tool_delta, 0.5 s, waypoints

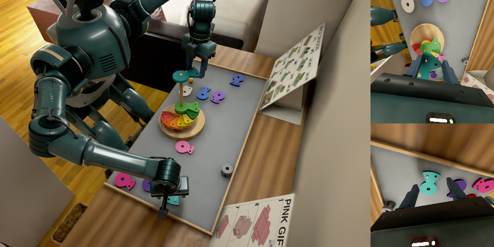R -50 754 310, -1 99 15, -100 0 -6, 70. L 34 544 682, -8 99 -8, 74 0 -67, 50. Base. Camera 1564, 0 78 63, 100 1 0

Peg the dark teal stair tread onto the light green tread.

R502501524500500500497 L504500533500500498490 B500500500
